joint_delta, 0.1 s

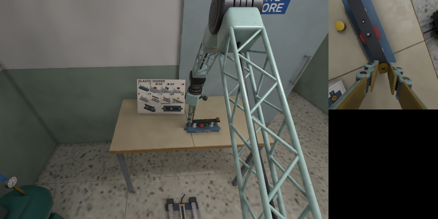R joints 3 53 93 0 34 -62, 874 -45 916, 0 0 -100, -85 52 0, 26. Torso joints 229. Camera 66 205 1670, 78 -5 -63, -6 -100 0

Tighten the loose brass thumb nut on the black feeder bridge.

R500500500500499707474
